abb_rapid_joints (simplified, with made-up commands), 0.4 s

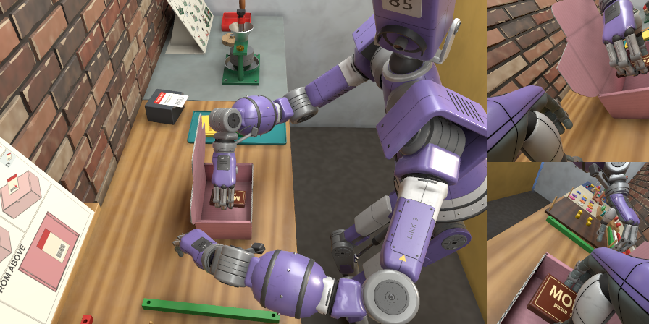R joints 64 12 -42 87 61 -83 -43, 478 44 874, -1 0 -100, 3 100 0, 50, tips 15 13 124, 21 77 125, 4 78 125, -12 77 121. L joints 49 57 -32 92 93 -42 -41, 543 257 892, 22 -21 -95, -68 67 -31, 42, tips 15 -18 124, 21 -75 125, 4 -75 125, -12 -75 121. Torso joints 452. Base. Camera 395 828 1752, 4 -73 -69, -100 -4 -1
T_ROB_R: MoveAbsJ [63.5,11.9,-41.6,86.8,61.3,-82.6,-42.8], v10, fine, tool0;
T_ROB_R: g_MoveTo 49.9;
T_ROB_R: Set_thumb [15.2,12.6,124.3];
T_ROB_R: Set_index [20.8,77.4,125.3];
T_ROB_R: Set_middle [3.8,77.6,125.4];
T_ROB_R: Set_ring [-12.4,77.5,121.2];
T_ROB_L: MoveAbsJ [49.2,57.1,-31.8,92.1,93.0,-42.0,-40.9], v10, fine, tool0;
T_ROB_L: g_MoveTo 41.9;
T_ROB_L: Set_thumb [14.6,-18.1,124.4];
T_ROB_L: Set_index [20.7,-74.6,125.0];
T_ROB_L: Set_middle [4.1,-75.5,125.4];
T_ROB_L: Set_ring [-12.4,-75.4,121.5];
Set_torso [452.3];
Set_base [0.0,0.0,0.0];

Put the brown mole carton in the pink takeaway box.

T_ROB_R: MoveAbsJ [60.4,10.8,-43.1,79.3,59.8,-76.0,-49.6], v150, fine, tool0;
T_ROB_R: g_MoveTo 35.0;
T_ROB_R: Set_thumb [15.4,24.7,123.2];
T_ROB_R: Set_index [20.7,70.1,124.3];
T_ROB_R: Set_middle [3.9,74.4,124.9];
T_ROB_R: Set_ring [-12.3,76.1,121.0];
T_ROB_L: g_MoveTo 42.3;
T_ROB_L: Set_thumb [15.0,-17.6,124.4];
T_ROB_L: Set_index [20.6,-74.2,125.2];
T_ROB_L: Set_middle [4.1,-75.5,125.3];
Set_base [-0.1,0.0,0.0];
